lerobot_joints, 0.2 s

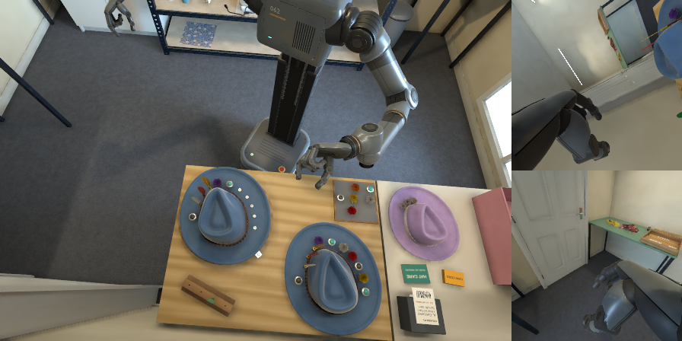R joints -49 55 57 102 93 -65 18, 295 -669 1131, 25 44 -86, 77 -63 -10, 31, tips 17 14 123, 26 79 125, 6 44 75, -13 40 67. L joints -3 52 6 112 -63 24 44, 594 280 1277, 100 4 -9, -5 98 -20, 25, tips 16 -18 123, 26 -74 125, 6 -44 75, -13 -40 67. Torso joints 800. Base. Camera 912 257 1963, -36 -16 -92, -48 88 4
{"right_j1.pos": -48.5, "right_j2.pos": 55.0, "right_j3.pos": 57.5, "right_j4.pos": 101.9, "right_j5.pos": 92.7, "right_j6.pos": -65.0, "right_j7.pos": 18.5, "right_grip.pos": 33, "right_thumb_x.pos": 16.9, "right_thumb_y.pos": 13.5, "right_thumb_z.pos": 123.4, "right_index_x.pos": 26.5, "right_index_y.pos": 79.1, "right_index_z.pos": 124.9, "right_middle_x.pos": 5.6, "right_middle_y.pos": 43.8, "right_middle_z.pos": 74.9, "right_ring_x.pos": -13.1, "right_ring_y.pos": 40.1, "right_ring_z.pos": 66.6, "left_j1.pos": -3.0, "left_j2.pos": 52.4, "left_j3.pos": 6.3, "left_j4.pos": 111.5, "left_j5.pos": -63.0, "left_j6.pos": 24.3, "left_j7.pos": 43.9, "left_grip.pos": 26, "left_thumb_x.pos": 16.4, "left_thumb_y.pos": -17.7, "left_thumb_z.pos": 123.4, "left_index_x.pos": 26.0, "left_index_y.pos": -74.1, "left_index_z.pos": 124.7, "left_middle_x.pos": 5.6, "left_middle_y.pos": -44.0, "left_middle_z.pos": 75.0, "left_ring_x.pos": -13.1, "left_ring_y.pos": -40.4, "left_ring_z.pos": 67.0, "t1.pos": 799.5, "forward.pos": 0.0, "left.pos": 0.0, "turn_left.pos": 0.0}

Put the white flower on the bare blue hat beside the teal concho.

{"right_j1.pos": -48.5, "right_j2.pos": 54.9, "right_j3.pos": 57.5, "right_j4.pos": 101.9, "right_j5.pos": 92.7, "right_j6.pos": -65.0, "right_j7.pos": 18.5, "right_grip.pos": 33, "right_thumb_x.pos": 17.0, "right_thumb_y.pos": 13.3, "right_thumb_z.pos": 123.4, "right_index_x.pos": 26.1, "right_index_y.pos": 78.6, "right_index_z.pos": 124.8, "right_middle_x.pos": 5.6, "right_middle_y.pos": 43.8, "right_middle_z.pos": 75.0, "right_ring_x.pos": -13.3, "right_ring_y.pos": 40.1, "right_ring_z.pos": 66.7, "left_j1.pos": -7.9, "left_j2.pos": 55.3, "left_j3.pos": 5.7, "left_j4.pos": 110.3, "left_j5.pos": -59.3, "left_j6.pos": 17.8, "left_j7.pos": 57.4, "left_grip.pos": 26, "left_thumb_x.pos": 16.5, "left_thumb_y.pos": -17.8, "left_thumb_z.pos": 123.4, "left_index_x.pos": 25.9, "left_index_y.pos": -74.3, "left_index_z.pos": 124.8, "left_middle_x.pos": 5.6, "left_middle_y.pos": -44.2, "left_middle_z.pos": 74.7, "left_ring_x.pos": -13.1, "left_ring_y.pos": -39.9, "left_ring_z.pos": 66.8, "t1.pos": 799.5, "forward.pos": -0.2, "left.pos": 0.0, "turn_left.pos": 0.0}
